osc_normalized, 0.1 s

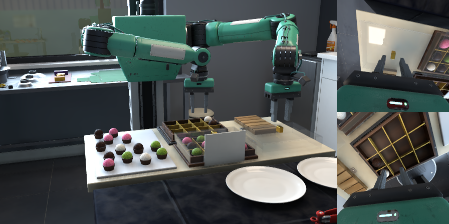R 463 133 841, 0 0 -100, -29 -96 0, 39. L 681 359 854, 0 -1 -100, 5 -100 1, 40. Base. Camera 1707 -236 1205, -94 19 -28, 20 98 -2

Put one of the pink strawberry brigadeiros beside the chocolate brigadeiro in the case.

[0.044, -0.128, -0.002, 0.000, 0.000, 0.000, 0.29, 0.000, 0.000, 0.000, 0.000, 0.000, 0.000, 0.27, 0.000, 0.000, 0.000]
